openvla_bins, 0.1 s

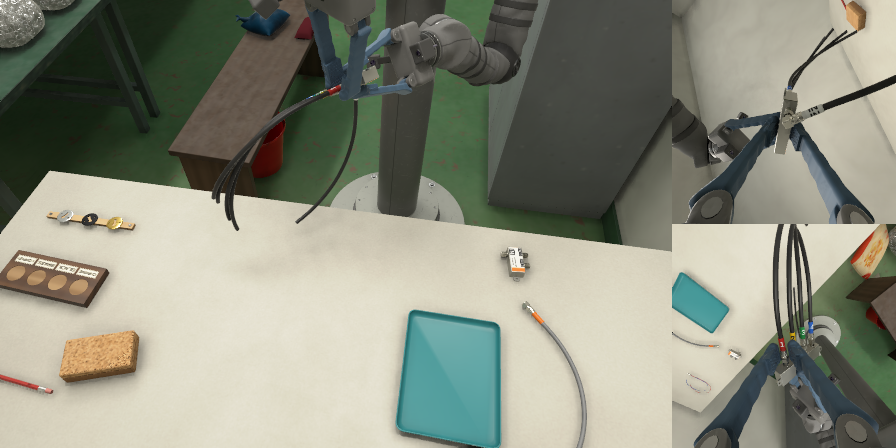R 9 -198 689, 8 58 81, -65 -59 48, 13. L 31 -217 734, -66 45 -60, 37 89 26, 16. Camera 753, -4 -62 -78

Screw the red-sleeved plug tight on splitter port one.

128 128 128 128 128 128 9 128 128 128 128 128 128 0
